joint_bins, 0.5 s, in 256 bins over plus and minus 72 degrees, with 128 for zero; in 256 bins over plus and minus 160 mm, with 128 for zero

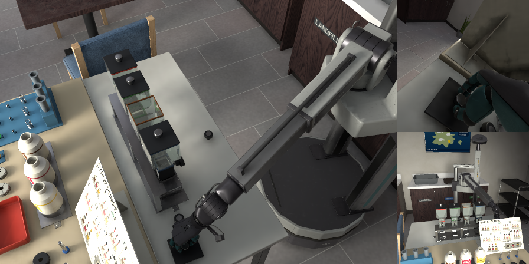R joints -34 74 277 -20 -40 33, 760 444 37, 0 0 -100, 98 21 0, 28, tips 15 26 122, 24 69 123, 6 69 123, -9 31 78, -19 32 70. Torso joints 689. Base. Camera 777 912 1322, -9 -59 -80, -99 15 -1

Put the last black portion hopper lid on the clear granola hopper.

128 128 128 128 128 128 11 131 152 116 127 115 124 127 116 123 129 127 125 129 127 125 128 128 128 128
